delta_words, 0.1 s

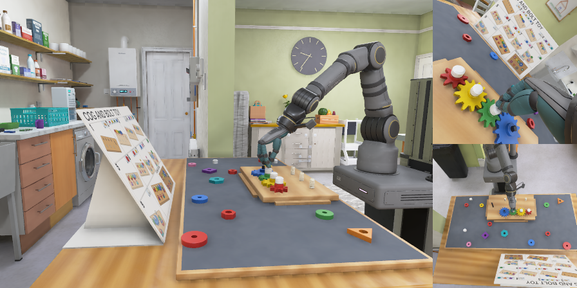R 159 182 848, 0 100 0, -100 0 -9, 0, tips 12 41 103, 19 42 105, 3 42 105. Base. Camera 265, 0 14 99, 100 -1 0

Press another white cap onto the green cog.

R right 1 up 3t502511495i497492496m500497498 B500500500
